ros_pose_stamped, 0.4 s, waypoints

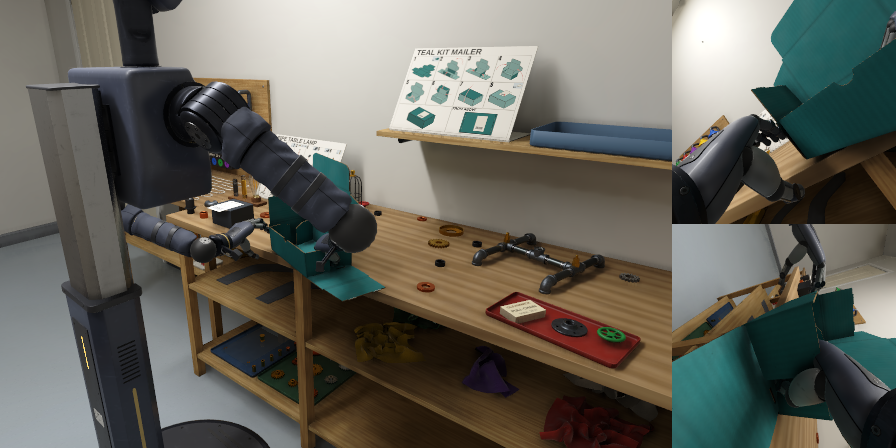R 508 -111 798, 58 14 -80, -3 99 15, 0, tips 20 47 120, 18 62 125, 5 54 123, -13 76 122, -27 77 109. L 436 138 820, 77 8 -64, -63 -7 -77, 76, tips 15 -1 124, 19 -90 126, 4 -93 125, -13 -94 121, -28 -95 107. Base. Camera -461 -1004 1381, 70 64 -33, 67 -74 -1
right_pose: {position: {x: 0.5084, y: -0.1109, z: 0.7979}, orientation: {x: 0.010, y: 0.949, z: 0.074, w: 0.306}}
right_gripper: {position: 0.0000}
right_thumb: {thumb_x: 0.0200, thumb_y: 0.0469, thumb_z: 0.1201}
right_index: {index_x: 0.0179, index_y: 0.0625, index_z: 0.1253}
right_middle: {middle_x: 0.0050, middle_y: 0.0539, middle_z: 0.1229}
right_ring: {ring_x: -0.0128, ring_y: 0.0755, ring_z: 0.1217}
right_little: {little_x: -0.0275, little_y: 0.0774, little_z: 0.1090}
left_pose: {position: {x: 0.4359, y: 0.1384, z: 0.8197}, orientation: {x: -0.674, y: 0.603, z: -0.286, w: 0.316}}
left_gripper: {position: 0.0758}
left_thumb: {thumb_x: 0.0150, thumb_y: -0.0006, thumb_z: 0.1242}
left_index: {index_x: 0.0191, index_y: -0.0896, index_z: 0.1258}
left_middle: {middle_x: 0.0038, middle_y: -0.0933, middle_z: 0.1251}
left_ring: {ring_x: -0.0128, ring_y: -0.0936, ring_z: 0.1212}
left_little: {little_x: -0.0275, little_y: -0.0950, little_z: 0.1070}
base: {forward: 0.0000, left: 0.0000, turn_left: 0.000}

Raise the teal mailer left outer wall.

right_pose: {position: {x: 0.4992, y: -0.1073, z: 0.7743}, orientation: {x: -0.009, y: 0.950, z: 0.073, w: 0.305}}
right_thumb: {thumb_x: 0.0194, thumb_y: 0.0652, thumb_z: 0.1111}
right_index: {index_x: 0.0200, index_y: 0.0409, index_z: 0.1174}
right_middle: {middle_x: 0.0050, middle_y: 0.0449, middle_z: 0.1175}
right_ring: {ring_x: -0.0127, ring_y: 0.0756, ring_z: 0.1217}
right_little: {little_x: -0.0273, little_y: 0.0771, little_z: 0.1092}
left_pose: {position: {x: 0.4392, y: 0.1238, z: 0.8729}, orientation: {x: -0.659, y: 0.680, z: -0.229, w: 0.227}}
left_gripper: {position: 0.0806}
left_index: {index_x: 0.0231, index_y: -0.0994, index_z: 0.1248}
left_middle: {middle_x: 0.0037, middle_y: -0.0931, middle_z: 0.1251}
left_ring: {ring_x: -0.0128, ring_y: -0.0934, ring_z: 0.1213}
left_little: {little_x: -0.0277, little_y: -0.0954, little_z: 0.1070}
